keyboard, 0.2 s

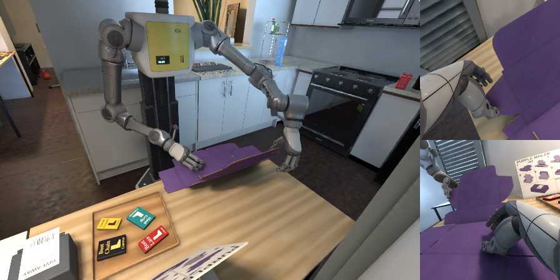R -21 571 713, 81 59 8, 29 -27 -92, 38, tips 14 24 134, 25 78 135, 7 78 135, -11 79 131. L 292 476 621, -33 93 19, -32 -30 90, 66, tips 12 -10 134, 25 -92 135, 6 -92 135, -11 -92 131. Base. Camera 1397, 3 53 85, 100 -5 0

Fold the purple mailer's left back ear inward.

R> w1 z7 L> d24 f10 w37 k2 x1
